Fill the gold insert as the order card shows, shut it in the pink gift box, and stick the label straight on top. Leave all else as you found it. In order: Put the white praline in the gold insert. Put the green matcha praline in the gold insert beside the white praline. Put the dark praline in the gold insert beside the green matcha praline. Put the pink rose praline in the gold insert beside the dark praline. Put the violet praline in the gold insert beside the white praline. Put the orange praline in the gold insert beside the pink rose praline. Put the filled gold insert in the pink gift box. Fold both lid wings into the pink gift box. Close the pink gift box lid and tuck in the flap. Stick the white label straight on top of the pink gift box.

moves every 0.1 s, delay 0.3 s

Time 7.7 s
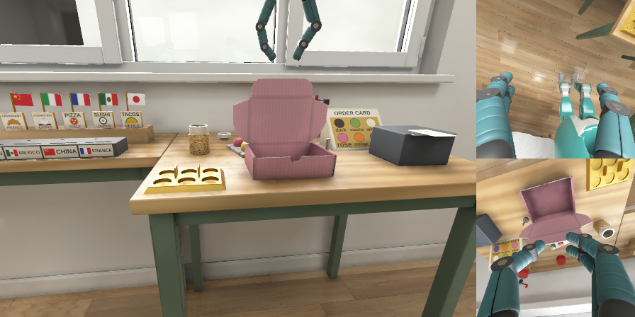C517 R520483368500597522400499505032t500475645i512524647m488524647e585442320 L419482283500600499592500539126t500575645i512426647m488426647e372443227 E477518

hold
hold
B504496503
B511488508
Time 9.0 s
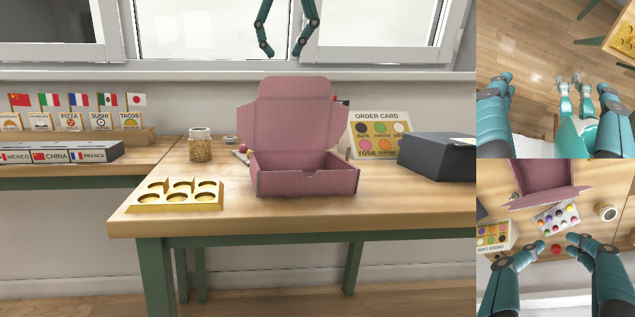C518 R520482368502597523400500506032t500475645i512524647m488524647e584441319 L419482283500600499592500539126t500575645i512426647m488426647e372443227 E477518

hold
hold
hold
hold
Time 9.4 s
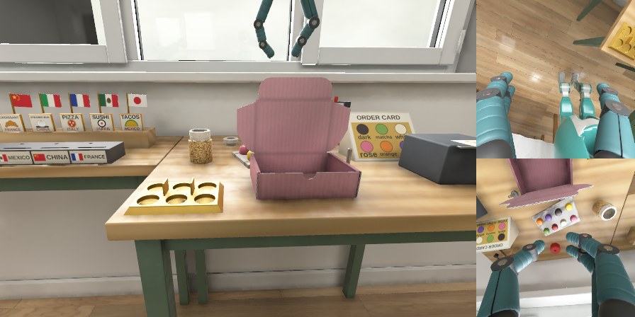C517 R520481368502597524400500506032t500475645i512524647m488524647e584441320 L419482283500600499592500539126t500575645i512426647m488426647e373443227 E477518

R498509504499504500500
R497519510497509500500
R496529515495513501500
R495535517494515501500
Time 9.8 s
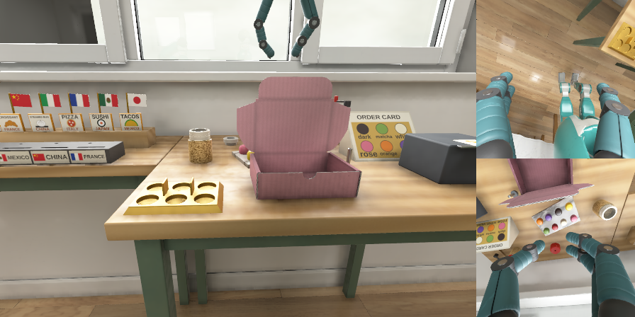C517 R520482368501597524400500506032t500475645i512524647m488524647e584441320 L419482283500600499592500539126t500575645i512426647m488426647e372443227 E477518

R495537518494516501500
R495537518494517502500
R495537518495517503500
R495538519495517503500e480516508
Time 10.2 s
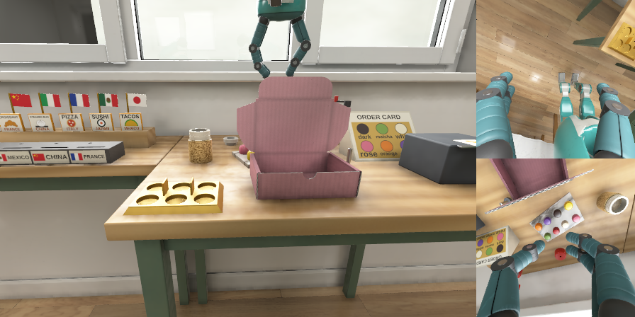C517 R518493374504598517403500524032t500475645i512524647m488524647e578445323 L419482283500600499592500539126t500575645i512426647m488426647e372443227 E477518

R495537518495517503500
R495536518496516503500
R496530514497513503500
R498520510498509502500
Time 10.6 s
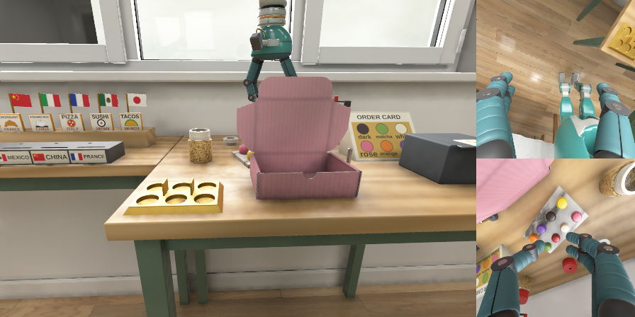C517 R515509382504600507412500547032t500475645i512524647m488524647e570453328 L419482283500600499592500539126t500575645i512426647m488426647e372443227 E477518

R499511506499505501500
R499505503
hold
R500500500500500500500
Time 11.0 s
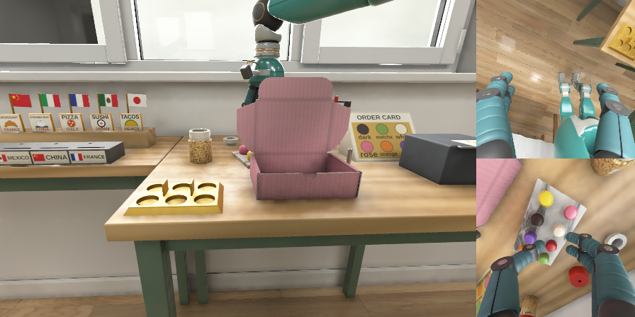C517 R514522388501600501423500564032t500475645i512524647m488524647e562461330 L419483283500600499592500539126t500575645i512426647m488426647e372443227 E477518

hold
hold
R498506499
R497513498
R498520498
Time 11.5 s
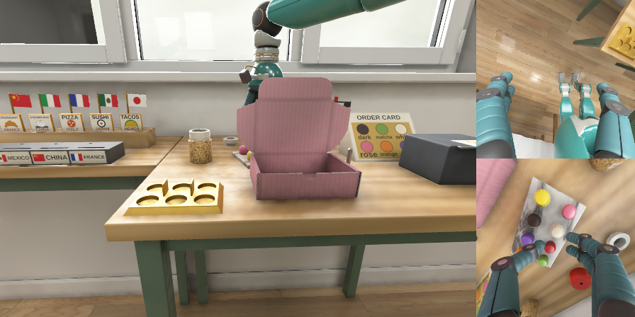C517 R513523388500600500424500565032t500475645i512524647m488524647e561462330 L419483283500600499592500539126t500575645i512426647m488426647e372443227 E477518

R499524499t500504500i500496500m500496500
R499521500t500505500i500495500m500495500
R500516500t500505500i500495500m500495500
R500508500t500505500i500495500m500495500
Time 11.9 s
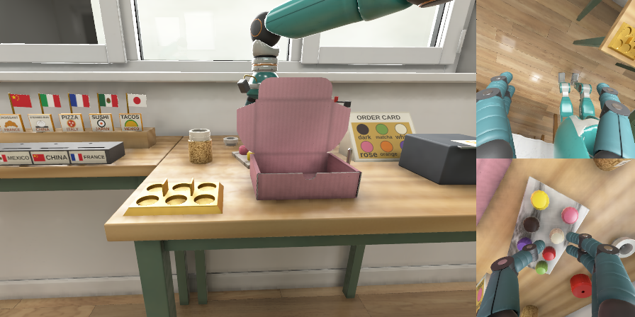C517 R512529388500600500424500565032t500475645i512524647m488524647e561464330 L419483283500600499592500539126t500575645i512426647m488426647e372443227 E477518

Rt500501500i500499500m500499500
R500500500t500504499i500497499m500497499
hold
R500498500t500505499i500496499m500496499
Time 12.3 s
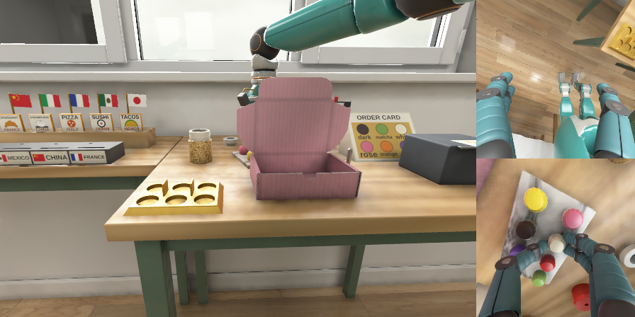C517 R512535388500600500424500565021t500480646i512519647m488518647e560468330 L419483283500600499592500539126t500575645i512426647m488426647e372443227 E477518

R499489500
R497478498e501486500
R487469491i500496499e500481499
R476464484t500504498e495479499
R466467478
R461476473
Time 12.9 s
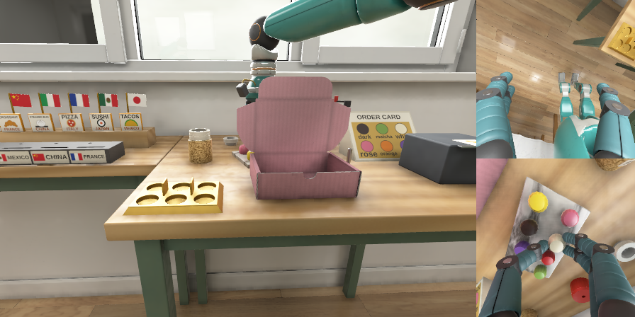C517 R511528387500600500424500565020t500481646i512518647m488518647e560465330 L419482283500600499592500539126t500575645i512426647m488426647e372443227 E477518

R457484470
R457489468
R462496464
R471503459e496496499
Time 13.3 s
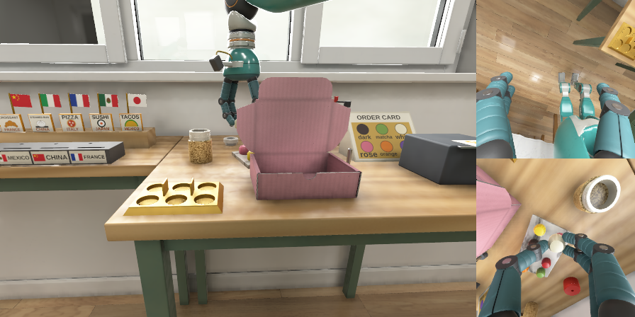C517 R497516377500600501424500565020t500481645i512518647m488518647e557458330 L419483283500600499592500539126t500575645i512426647m488426647e372443227 E477518

R485510453e507497500
R499516451e518500500
R507519452
R510518454
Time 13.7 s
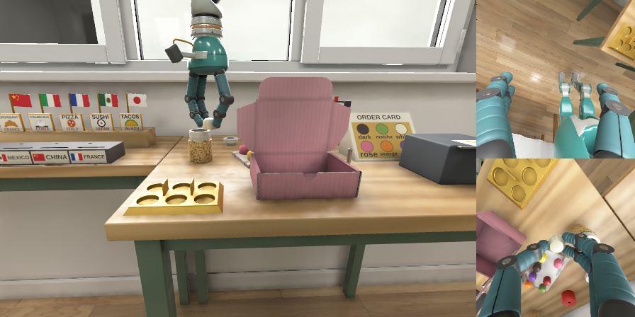C517 R483516360500600501424500565020t500481645i512518647m488518647e552456330 L419482283500600499592500539126t500575645i512426647m488426647e373443227 E477518

R508514465
R506510476
R503505487
hold
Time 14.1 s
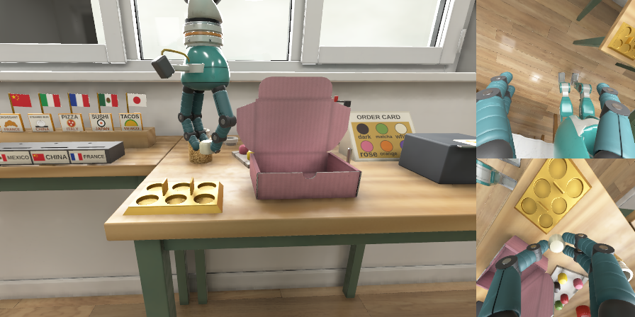C517 R486523340500600501424499565020t500481645i512518647m488518647e559456330 L419482283500600499592500539126t500575645i512426647m488426647e372443227 E477518

R500500499
hold
hold
hold
R498506499
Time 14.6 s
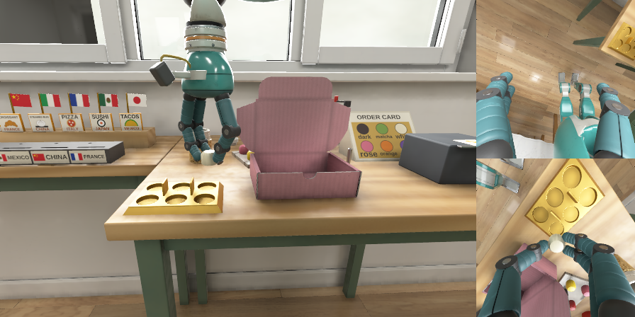C517 R487525335500600501424499565020t500481645i512518647m488518647e562457329 L419482283500600499592500539126t500575645i512426647m488426647e372443227 E477518

R497513498
R497518498
R498519499
R500518499e496507501
R500514500t500503499i500497499m500497499e499502500
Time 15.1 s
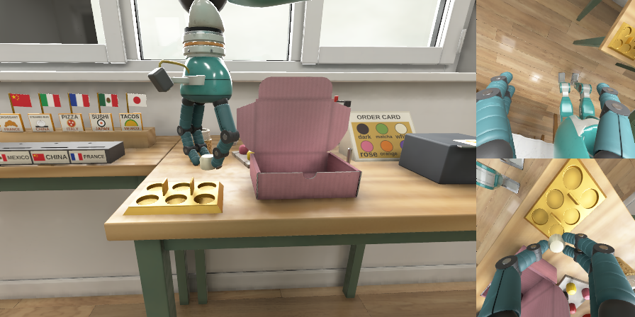C517 R487528334500600500424500565020t500481645i512518647m488518647e561459330 L419482283500600499592500539126t500575645i512426647m488426647e372443227 E477518

R500508500t500501500i500499500m500499500e500501500
Rt500499500i500501500m500501500
Rt500498500i500502500m500502500
Rt500497500i500503500m500503500
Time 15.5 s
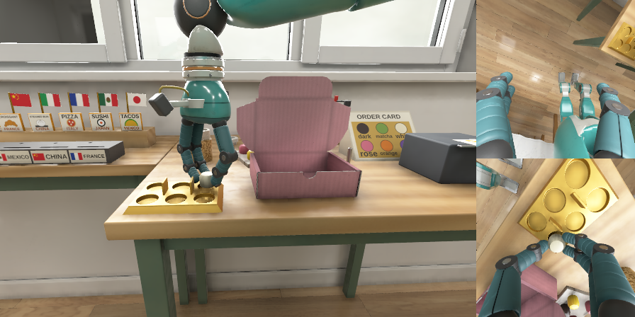C517 R486535334500600500424500565020t500481645i512518647m488518647e560462330 L419482283500600499592500539126t500575645i512426647m488426647e372443227 E477518

Rm500503500
Ri500503500
Rm500503501
Ri500503501
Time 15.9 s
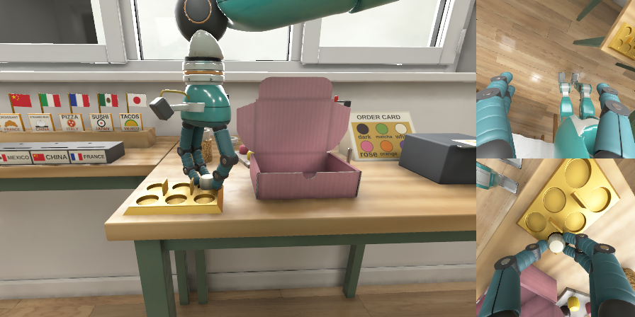C517 R486535334500600500424499565023t500479645i512519646m488519646e560462330 L419482283500600499592500539126t500575645i512426647m488426647e372443227 E477518

hold
Rt500499500m500503501
Rt500500499
Rt500501500
R500499500
R499491501
R498481504t500497500i500504500m500505500
R496475518i500502499m500503499
